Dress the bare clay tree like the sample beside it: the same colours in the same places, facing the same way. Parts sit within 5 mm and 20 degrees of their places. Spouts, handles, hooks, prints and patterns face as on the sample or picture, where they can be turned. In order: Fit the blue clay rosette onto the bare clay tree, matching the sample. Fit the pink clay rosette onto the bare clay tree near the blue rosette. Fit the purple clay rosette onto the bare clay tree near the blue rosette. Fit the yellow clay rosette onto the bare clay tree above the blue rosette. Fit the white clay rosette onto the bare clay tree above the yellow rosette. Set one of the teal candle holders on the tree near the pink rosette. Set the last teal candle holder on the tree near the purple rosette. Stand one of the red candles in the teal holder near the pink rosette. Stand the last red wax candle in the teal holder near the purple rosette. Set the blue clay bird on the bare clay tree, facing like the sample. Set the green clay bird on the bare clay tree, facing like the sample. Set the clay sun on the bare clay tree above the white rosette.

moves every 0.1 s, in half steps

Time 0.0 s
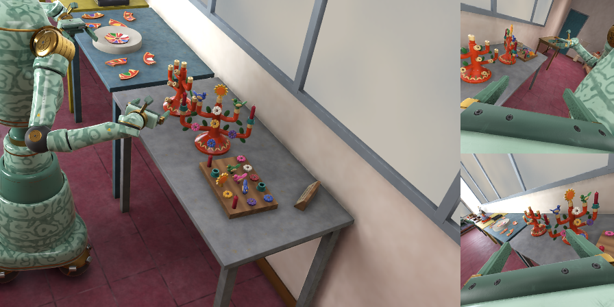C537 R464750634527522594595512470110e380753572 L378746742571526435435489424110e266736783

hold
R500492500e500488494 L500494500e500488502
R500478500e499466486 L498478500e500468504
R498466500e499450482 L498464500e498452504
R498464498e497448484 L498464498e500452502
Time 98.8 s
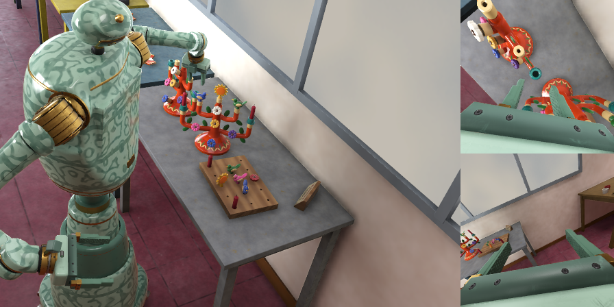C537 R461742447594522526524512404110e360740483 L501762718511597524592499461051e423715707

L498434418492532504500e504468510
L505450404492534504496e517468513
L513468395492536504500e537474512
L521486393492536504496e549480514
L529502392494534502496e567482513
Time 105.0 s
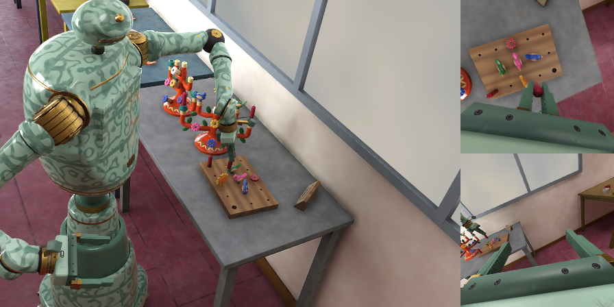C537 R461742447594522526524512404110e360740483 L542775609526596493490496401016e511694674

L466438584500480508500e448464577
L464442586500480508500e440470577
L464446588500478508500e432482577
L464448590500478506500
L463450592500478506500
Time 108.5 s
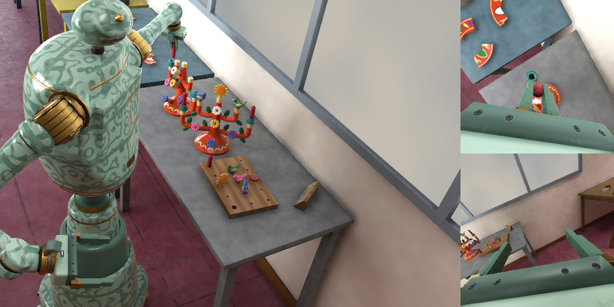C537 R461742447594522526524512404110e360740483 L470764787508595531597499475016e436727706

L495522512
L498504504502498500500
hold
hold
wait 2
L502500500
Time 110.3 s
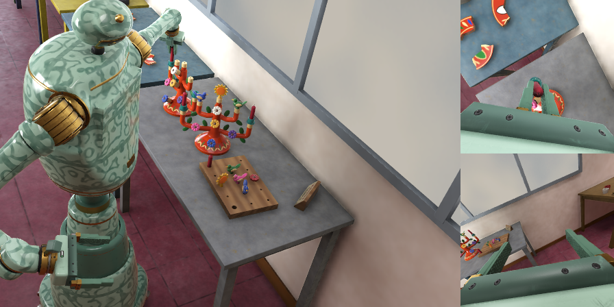C537 R461742447594522526524512404110e360740483 L469771791508594532597500477016e438726706

L500522500
L498528500
L498524500
hold
hold
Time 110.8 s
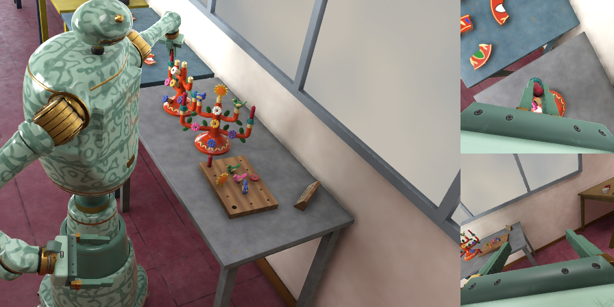C537 R461742447594522526524512404110e360740483 L469774791508594533597500477016e438727706

hold
L500514500
L500516500
hold
hold
L498510500498500500523
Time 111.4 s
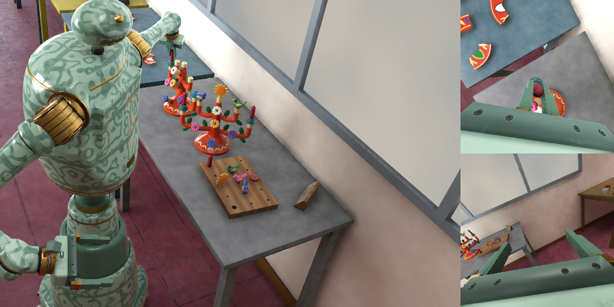C537 R461742447594522526524512404110e360740483 L469775791508594533597500477016e438727706

hold
L500508502
hold
L500496498
hold
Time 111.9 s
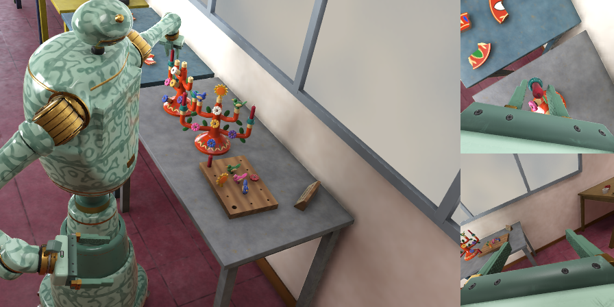C537 R461742447594522526524512404110e360740483 L469776791508594532597500477039e438727706

hold
hold
L500468496500502500500
L503438486500506500500
L508426462498510502500e480510491
L513428435498512504500
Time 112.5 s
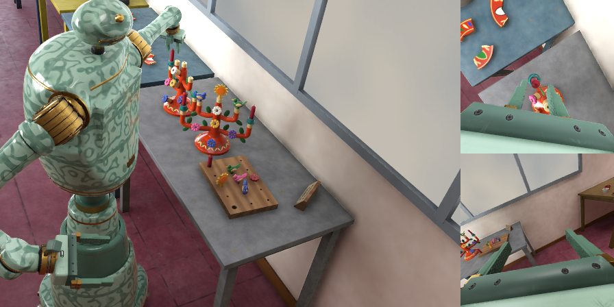C537 R461742447594522526524512404110e360740483 L470765787509594532596500473039e435727705

L518436417498514504500
L519448407496514504500
L523458401494514504500e471516485
L527466397494514502500e469506489
L529472394494512502500e454480498
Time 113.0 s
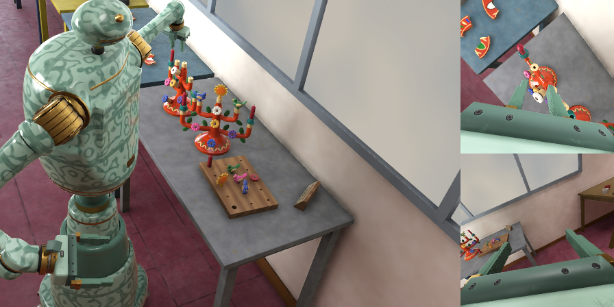C537 R461742447594522526524512404110e360740483 L476751762510595529592503461039e426733700

L529478394492512504500e446458507
L529484392492514504500e458454510
L533488392492514504500e470460509
L535494390492514504500e485458513
L535496392492514504500e497462514
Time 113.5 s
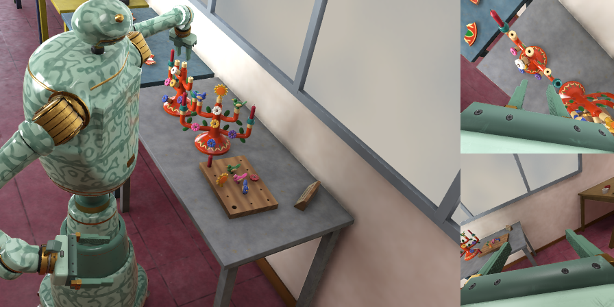C537 R461742447594522526524512404110e360740483 L485746733509596525586505449039e416722703

L537500392494514502500e509466516
L539504394494514502500e521468519
L539508394494514502500e533470520
L541512394494514502500e545476520
L543518396494514502500e555478521
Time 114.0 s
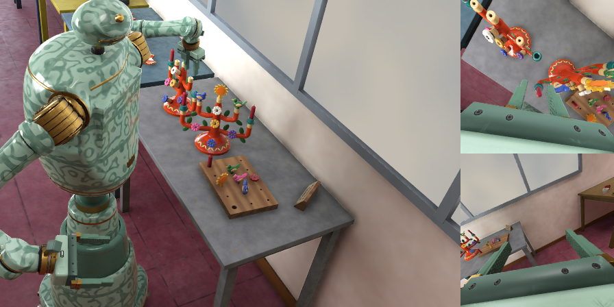C537 R461742447594522526524512404110e360740483 L496747704510597520579505438039e423713708

L543522398494516502500e569482519
L543528400496516500500
L543534402496516498500
L543540406496516498500
L542546410498516498500
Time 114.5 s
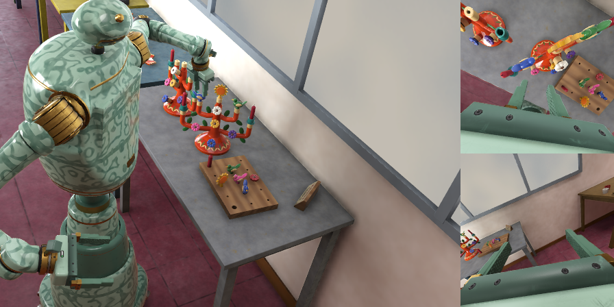C537 R461742447594522526524512404110e360740483 L508756678512598516569504427039e444707712

L542554414498516498500e606452495
L542562416498516496500e613446484
L538570420498516494500e613460472
L536576426500516494500e608480459
L533582434500518494500
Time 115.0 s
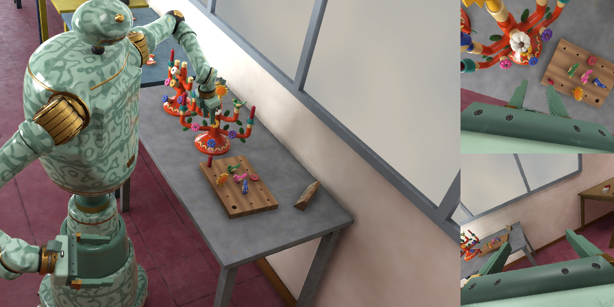C537 R461742447594522526524512404110e360740483 L520773656517597515557503418039e475696706

L529590440500518492500
L524594453500516492500e570534452
L518596461500516494500
L511590473498514494500
L507574486498510496500
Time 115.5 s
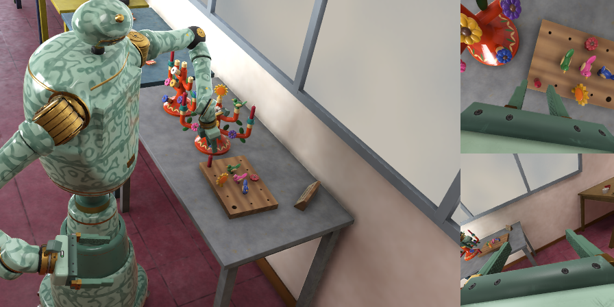C537 R461742447594522526524512404110e360740483 L526798644524596513545501410039e494704694

L502542494
L500512498500502498500
hold
L500500500
L500504500
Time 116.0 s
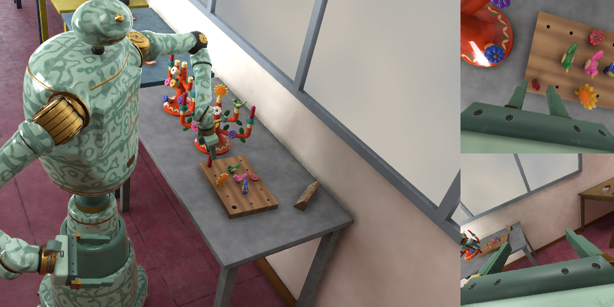C537 R461742447594522526524512404110e360740483 L526804643525596512542500409039e496707692

L500518500
L500530502
L500534502
L500532502
L498522500
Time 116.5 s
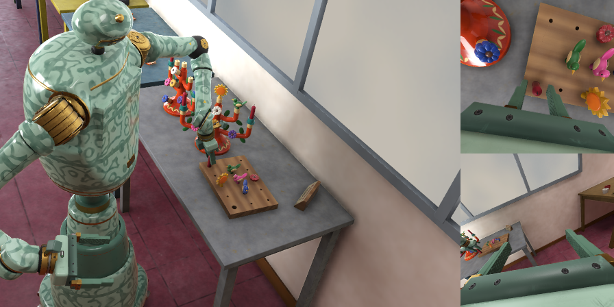C537 R461742447594522526524512404110e360740483 L526811644525596512543500409039e497711689

L500510500500500500474
hold
L500498500
hold
hold
L498498500500500500496
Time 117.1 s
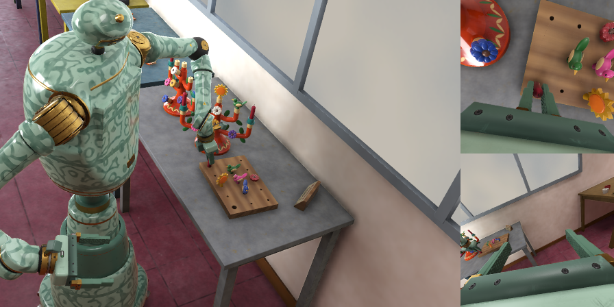C537 R461742447594522526524512404110e360740483 L526813644525596512543500409016e498711689

hold
L500494500
L500472500
L500444502
L498420506498496502500
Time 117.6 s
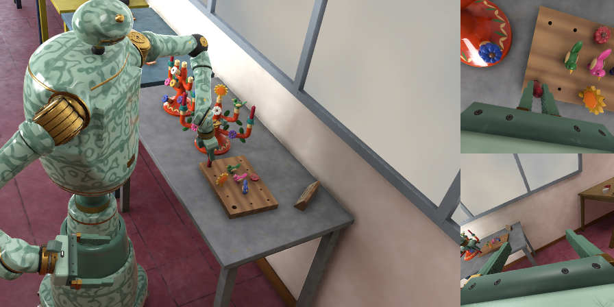C537 R461742447594522526524512404110e360740483 L526806644525596512542500409016e496708691

L495404512498492504500
L491400520498490506500
L488402531498490508500
L486404537496490508500
L484404541496488508500
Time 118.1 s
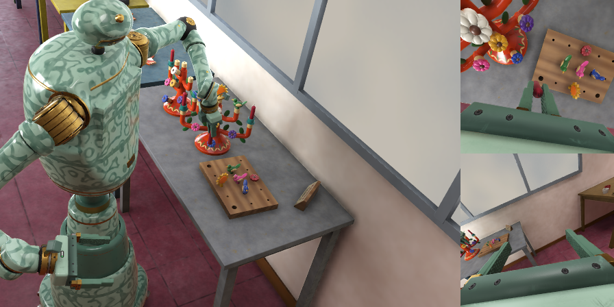C537 R461742447594522526524512404110e360740483 L523779650519598511550500413016e481698703

L482408545498488508500
L480410549498488508500
L479412553498488508500
L479416559498488508500
L477422567500486506500e433514513
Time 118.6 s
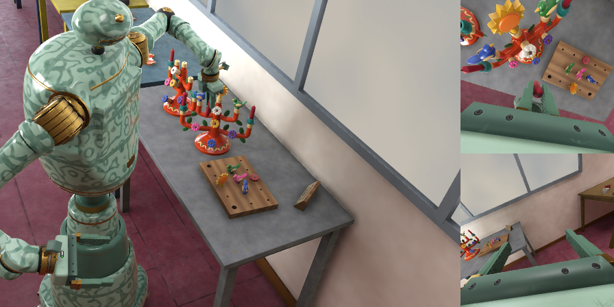C537 R461742447594522526524512404110e360740483 L517755664512599510559501419016e461696711

L478428573500486504500
L476438579500486502500
L474448589502484502500
L475464597504482500500e436516501
L477482601506484496500e436520497
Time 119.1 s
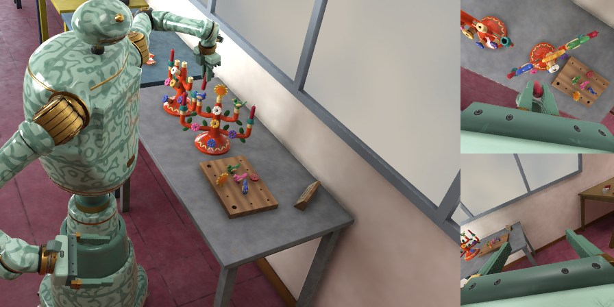C537 R461742447594522526524512404110e360740483 L510739686509599511570502429016e442700713

L479504603508484494500e438530493
L481524601508484494500e445542489
L485544595508486492500
L488562587508486492500
L492574573508486492500
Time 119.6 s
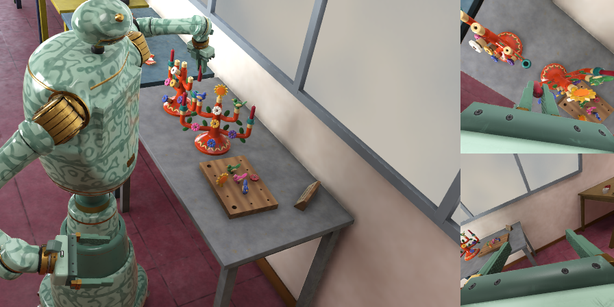C537 R461742447594522526524512404110e360740483 L505748712514597519579501439016e428712709

L495580558508488494500e477560477
L496578540506490496500e485556479
L497568522e491540482
L500540510502496498500
hold
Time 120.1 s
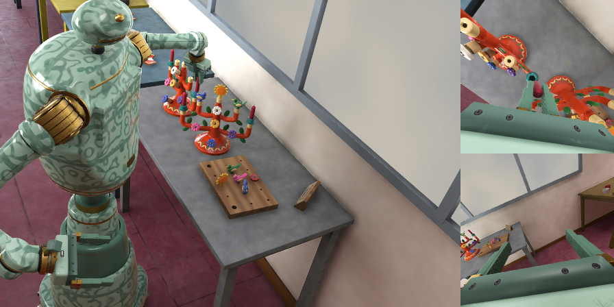C537 R461742447594522526524512404110e360740483 L504766722515596523584500445016e424723705

L498500500500500500500
hold
L500500502
L498504508
L495508514
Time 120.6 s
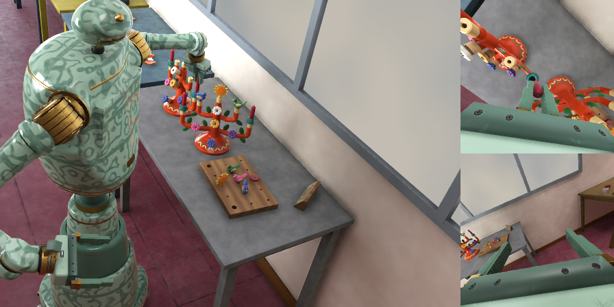C537 R461742447594522526524512404110e360740483 L504766723515596523584500445016e424724704

L495510514
L496510510502500498500
L498510506
L500512502
L500516500e500514494
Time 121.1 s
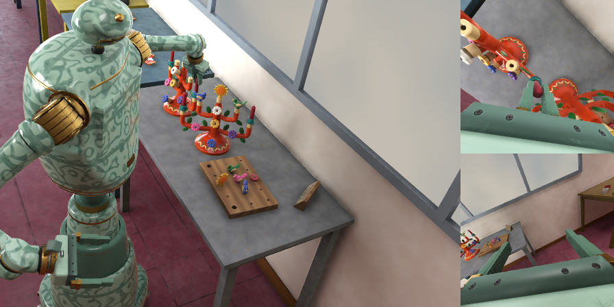C537 R461742447594522526524512404110e360740483 L503770725516596524584500445016e423725703

L500518500
L500522498
L500528500e498498500
L500524500
hold
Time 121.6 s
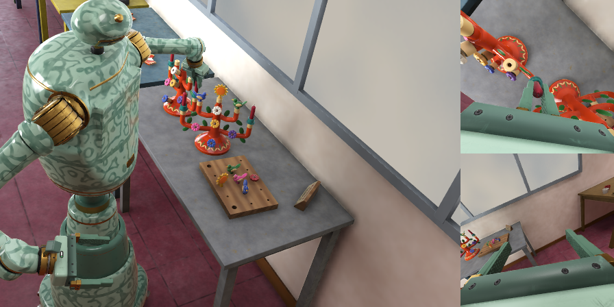C537 R461742447594522526524512404110e360740483 L503773725516596525584500445016e422726703

hold
L500510500
hold
L500514500
L500516500
L500516500
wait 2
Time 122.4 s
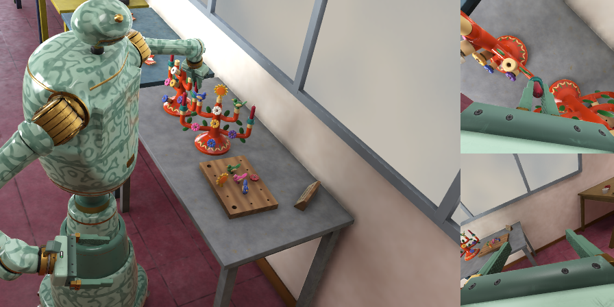C537 R460742447594521526524512404110e360740483 L503774725516595525584500445016e422726703

L500510502496500502523
hold
L500508500
hold
hold
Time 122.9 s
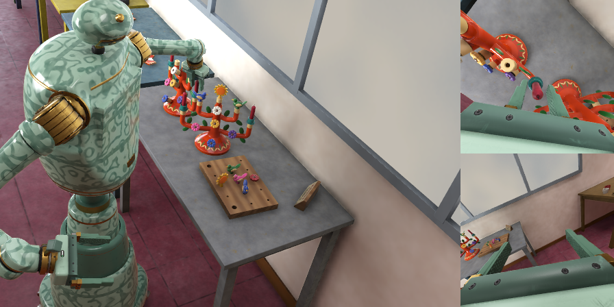C537 R461742447594522526524512404110e360740483 L503775725515596523584500445039e423726703

hold
hold
hold
hold
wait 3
L498500500
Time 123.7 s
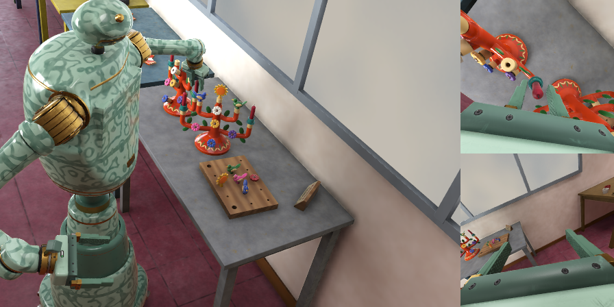C537 R461742447594522526524512404110e360740483 L503775725515596523584500445039e423726703

hold
hold
hold
L500470498500498500500e500492504
L498438490500494500500e501474512
L496422468500492502500e505456520
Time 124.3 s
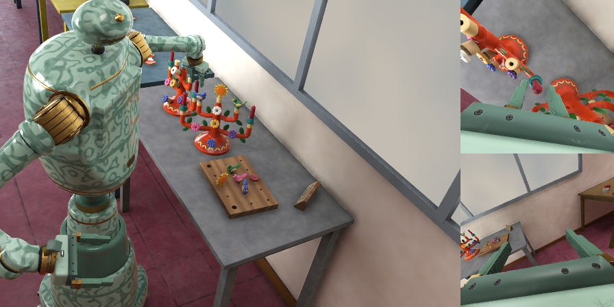C537 R461742447594522526524512404110e360740483 L502769724515596524585500447039e422724704

L495422446498488504500e509440526
L494434424496486506500e519438525
L497448408496486506500e529436525
L503464400496486506500e549440522
L509478393496484506508e563444521
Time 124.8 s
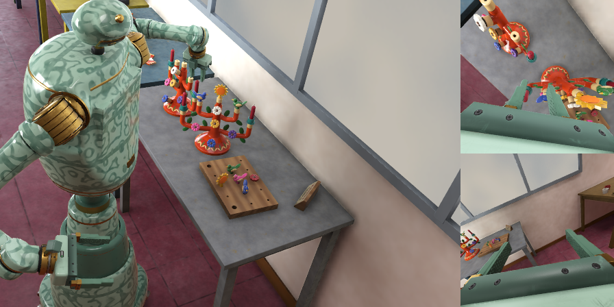C537 R461742447594522526524512404110e360740483 L502752703509597523590502457039e428708710

L517490393496484506500e579452518
L521500393496486506500e597458511
L529508394496486504500e606466503
L533516396496486502500
L537524402498488502500
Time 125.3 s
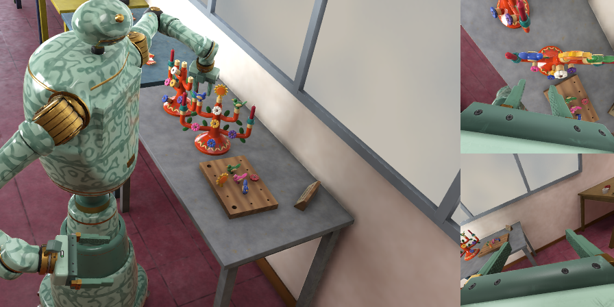C537 R461742447594522526524512404110e360740483 L509752674502598522595504470047e455697712

L541530404498488502500
L547534406498488500500
L550536409498488500500
L552542415500488498500
L554544419500490498500e599498427
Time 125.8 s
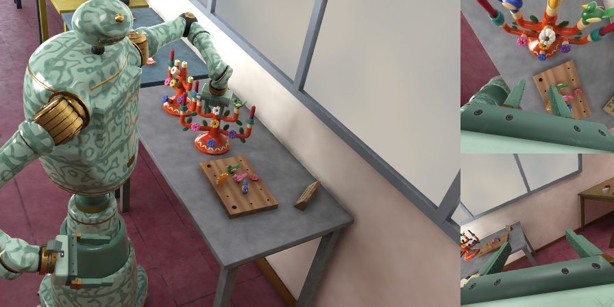C537 R461742447594522526524512404110e360740483 L523762650499598522598505481047e488694699

L558548421500490498500
L560550423500490496500
L560554427500490496500
L563556429500490496500
L563560433500490496500
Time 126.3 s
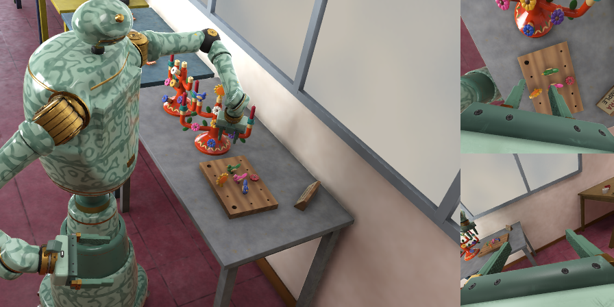C537 R461742447594522526524512404110e360740483 L539776629498597523599504491047e509698678

L563562435500490496500
L563566439502490494500
L561570443502490494500
L558576449500490494500
L552578455500490494500
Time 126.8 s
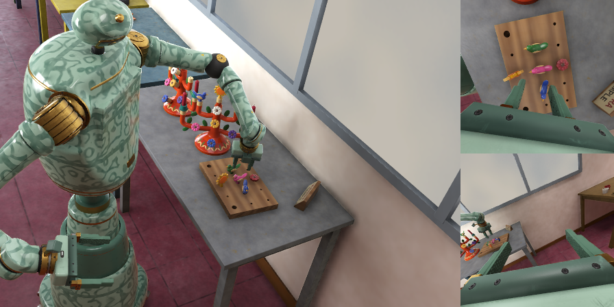C537 R461742447594522526524512404110e360740483 L556795613498597524600502501047e518711653

L538576468500492496500
L525566481500494496500
L512540493500496496500
L504514500
hold
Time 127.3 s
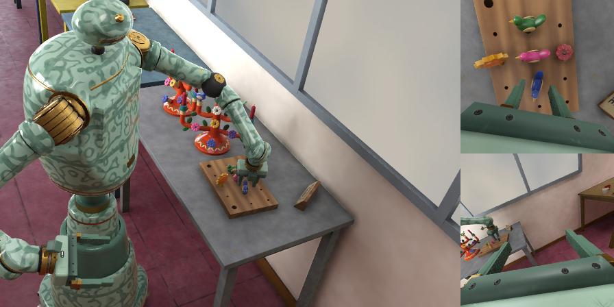C537 R461742447594522526524512404110e360740483 L561809609498597524600500506047e517721640

hold
L500514500
L502528500500498500500
L502532500
L500526498
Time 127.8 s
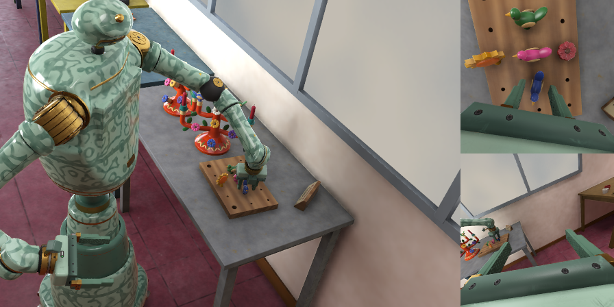C537 R461742447594522526524512404110e360740483 L562814609498597524600500507047e515724637

L498518500
L500508500500500500473
hold
L500498500
hold
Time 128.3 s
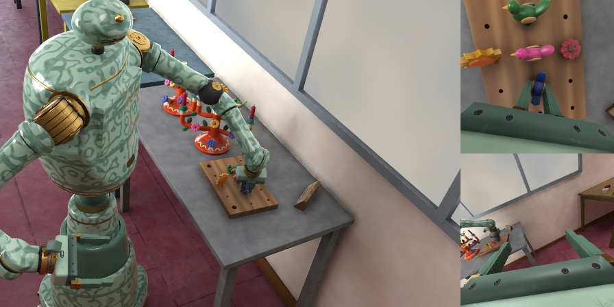C537 R461742447594522526524512404110e360740483 L562816609498597524600500507023e515726635

hold
L500498500500500500496
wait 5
L498498500
hold
hold
hold
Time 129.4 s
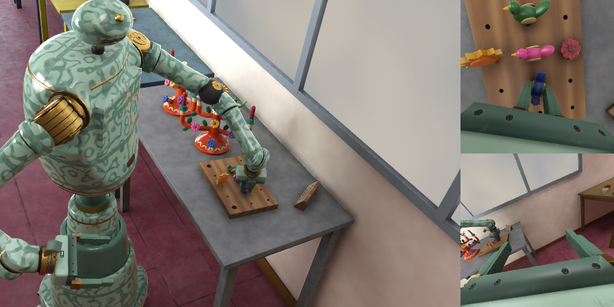C537 R461742447594522526524512404110e360740483 L561816608498597524600500507023e515726636

L500470500
L498440502e518456535
L489418513500498500500e519438555
L473410523500496500500
L462410536500494502500
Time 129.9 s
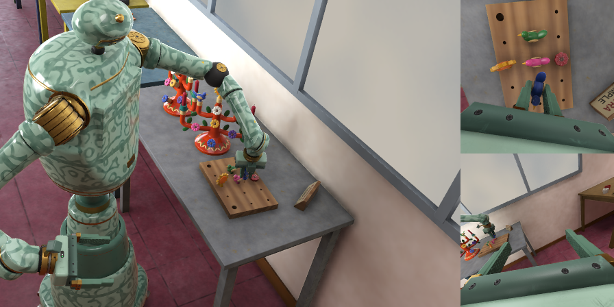C537 R461742447594522526524512404110e360740483 L558797612499597524600499509023e518714648

L452416546500494502500
L447422553500494502500
L443426559500494504500
L441430563500492504500
L441434565
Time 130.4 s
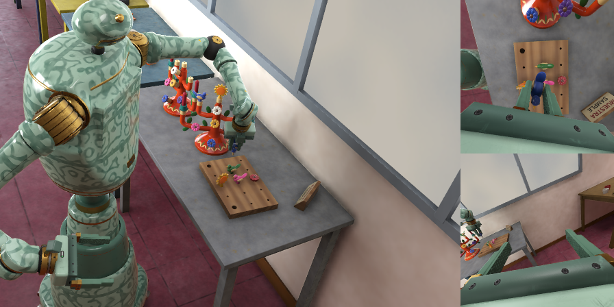C537 R461742447594522526524512404110e360740483 L543777627497597523599500515023e513700671

L441440569500494502500
L441444571500494502500
L442444573502494502500
L442446575502494504500
L444450579500494504500
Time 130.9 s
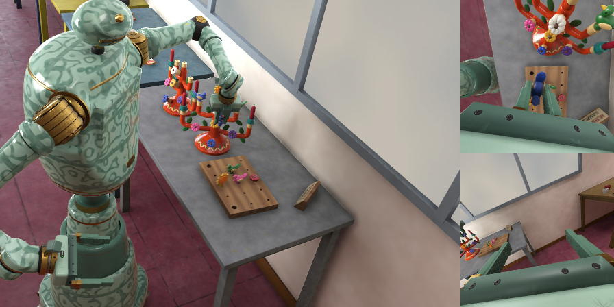C537 R461742447594522526524512404110e360740483 L527762646495597522598500520023e496692693

L444454581500494502500
L444456583502494502500
L448460585502494502500
L450462587
L450464589500496502500
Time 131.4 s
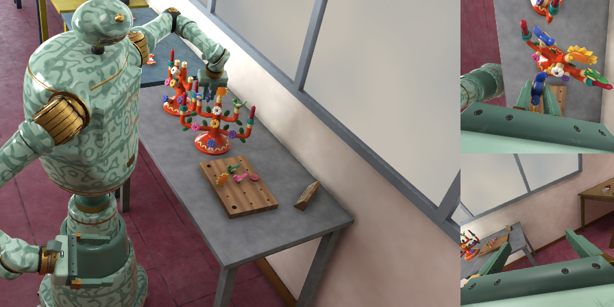C537 R461742447594522526524512404110e360740483 L513751669494597522597501524023e470694709

L451468593500494500500
L455470592502494500500e399532517
L457474594502494502500
L457478596502494502500e408512505
L457482598502494502500e414494500
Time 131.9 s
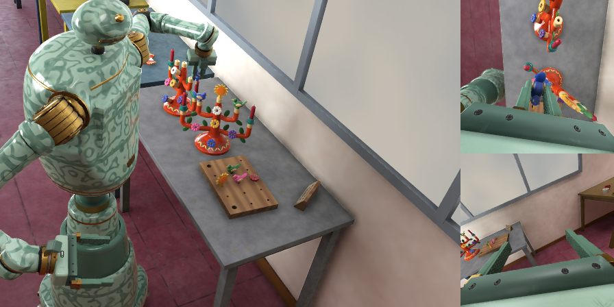C537 R461742447594522526524512404110e360740483 L500744695492597521595501530023e442701713

L461482600502494502500e424484498
L465484602502494500500e434496493
L465490604502496500500e443504491
L467494604502496500500
L469496604502494500500
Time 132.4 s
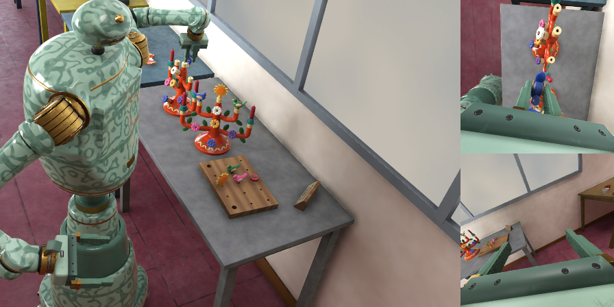C537 R461742447594522526524512404110e360740483 L490741722491597521594501534023e425701711

L471502604502494500500
L473506605502494500500e496534494
L475512605504494500500e510542496
L477516605504494500500e520542497
L479524605e530540499
